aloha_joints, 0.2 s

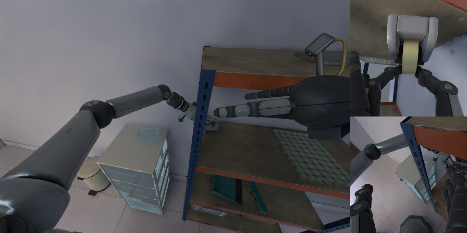R joints 99 61 -39 141 -66 19 -120, 395 -67 567, 42 76 -50, 76 -60 -27, 126, tips 0 -75 145, 23 74 147, 0 74 147, -23 74 147. L joints 85 26 -88 67 -42 21 -23, 732 -12 259, 25 -75 -61, 95 32 0, 12, tips 0 16 144, 23 -89 140, 0 -14 146, -23 -80 145. Torso joints 859. Camera 141 20 719, 77 19 -61, 24 -97 0
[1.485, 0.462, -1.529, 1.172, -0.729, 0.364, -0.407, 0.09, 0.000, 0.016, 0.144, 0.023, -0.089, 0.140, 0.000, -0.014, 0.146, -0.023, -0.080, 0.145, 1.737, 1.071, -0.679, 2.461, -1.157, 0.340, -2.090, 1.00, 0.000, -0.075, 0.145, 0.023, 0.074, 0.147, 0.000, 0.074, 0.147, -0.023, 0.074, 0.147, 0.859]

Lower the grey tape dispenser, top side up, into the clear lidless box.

[1.486, 0.486, -1.525, 1.189, -0.731, 0.371, -0.412, 0.00, 0.000, -0.010, 0.130, 0.023, -0.090, 0.140, 0.000, 0.028, 0.118, -0.023, -0.080, 0.145, 1.738, 1.070, -0.679, 2.463, -1.157, 0.340, -2.087, 1.00, 0.000, -0.075, 0.145, 0.023, 0.074, 0.147, 0.000, 0.074, 0.147, -0.023, 0.074, 0.147, 0.859]
